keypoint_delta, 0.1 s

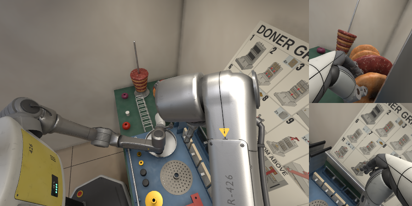R 127 389 232, 0 100 0, 88 0 47, 104, tips 9 -10 133, 25 112 135, 7 113 135, -11 113 131. L 68 783 585, 64 49 59, 58 20 -79, 14, tips 16 -35 133, 23 -65 135, 7 -66 135, -11 -67 131. Base. Camera 899, -3 75 66, 100 4 0

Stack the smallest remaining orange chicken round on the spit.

R500500500t500500500m500500500r500500500 L499499500492497510508503487t504463483i498523490m499513495r500504499 B500500500
